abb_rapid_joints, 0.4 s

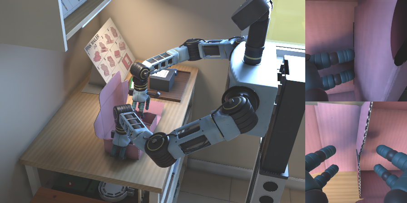R joints 67 32 -79 87 -106 86 144, 492 -120 58, -3 5 -100, 1 100 5, 60, tips 19 -38 120, 19 38 120, -19 38 120, -19 -39 120. L joints 57 21 -74 74 -126 89 137, 508 118 -10, 2 13 -99, 7 99 13, 7, tips 19 14 108, 19 -9 103, -19 -9 103, -19 14 108. Torso joints 764. Base. Camera 114 1158 1062, 20 -79 -58, -97 -25 1
T_ROB_R: MoveAbsJ [66.9,32.1,-78.9,87.3,-106.1,86.2,144.2], vmax, fine, tool0;
T_ROB_R: g_MoveTo 59.9;
T_ROB_R: Set_thumb [18.6,-37.9,119.9];
T_ROB_R: Set_index [18.6,38.2,120.1];
T_ROB_R: Set_middle [-18.6,38.4,120.0];
T_ROB_R: Set_ring [-18.6,-38.5,119.9];
T_ROB_L: MoveAbsJ [56.6,20.9,-74.2,74.3,-125.9,89.4,136.9], vmax, fine, tool0;
T_ROB_L: g_MoveTo 7.1;
T_ROB_L: Set_thumb [18.6,14.0,107.8];
T_ROB_L: Set_index [18.6,-9.3,103.0];
T_ROB_L: Set_middle [-18.6,-9.4,103.2];
T_ROB_L: Set_ring [-18.6,13.7,108.0];
Set_torso [764.0];
Set_base [0.0,0.0,0.0];

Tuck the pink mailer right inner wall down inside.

T_ROB_R: MoveAbsJ [60.9,53.1,-69.5,98.0,-94.9,76.5,134.6], vmax, fine, tool0;
T_ROB_R: g_MoveTo 60.0;
T_ROB_R: Set_thumb [18.6,-37.9,119.7];
T_ROB_R: Set_index [18.6,38.3,120.0];
T_ROB_R: Set_middle [-18.6,39.2,119.8];
T_ROB_R: Set_ring [-18.6,-39.1,120.2];
T_ROB_L: MoveAbsJ [55.9,20.6,-74.5,72.1,-125.9,88.1,136.0], vmax, fine, tool0;
T_ROB_L: g_MoveTo 12.0;
T_ROB_L: Set_thumb [18.6,14.3,108.4];
T_ROB_L: Set_index [18.6,-13.5,108.6];
T_ROB_L: Set_middle [-18.6,-13.3,108.3];
T_ROB_L: Set_ring [-18.6,14.2,109.2];
Set_torso [763.1];
Set_base [-0.1,-0.2,0.0];
